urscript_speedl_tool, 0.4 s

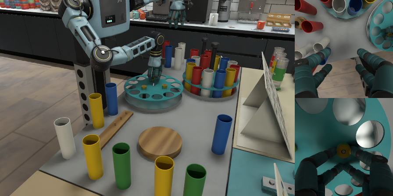R 44 507 1102, 0 100 1, 35 -1 94, 20, tips 18 -18 130, 19 18 131, -19 4 127, -19 -7 127. L 170 262 1322, 0 100 0, -61 0 -79, 50, tips 19 33 131, 19 -33 131, -19 -33 131, -19 33 131. Base. Camera 593, 0 50 87, 100 0 0

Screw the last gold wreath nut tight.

speedl(in_tool([-0.001, 0.000, -0.001, 0.01, 0.00, 0.01]), a=5) # right
rq_move(204) # right
set_thumb([0.000, -0.044, 0.015]) # right
set_index([0.003, 0.070, 0.030]) # right
set_middle([0.000, 0.037, 0.018]) # right
set_ring([0.000, -0.038, 0.018]) # right
speedl(in_tool([0.000, 0.000, 0.000, 0.00, 0.00, 0.00]), a=5) # left
rq_move(141) # left
set_thumb([0.000, 0.000, 0.000]) # left
set_index([0.000, 0.000, 0.000]) # left
set_middle([0.000, 0.000, 0.000]) # left
set_ring([0.000, 0.000, 0.000]) # left
set_base([0.000, 0.000, 0.000])
